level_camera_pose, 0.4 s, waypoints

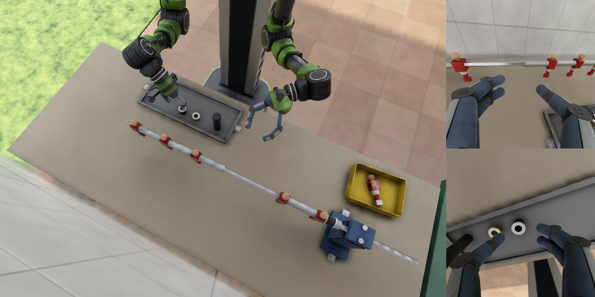R -186 806 491, 10 99 2, -75 6 65, 52, tips 0 -35 145, 12 34 147, -12 34 146. L 109 710 326, -58 34 -74, -79 0 62, 51, tips 0 35 145, 12 -34 147, -12 -34 147. Base. Camera 889, -1 94 35, 100 1 0
R453701373510599502425506565052t500500500i500500500m500500500 L527678331442534426421500562051t500500500i500500500m500500500 B500500500

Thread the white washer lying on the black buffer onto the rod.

R458705373500600500420500560052i500501500 L527678331442534426421500562052i500499500
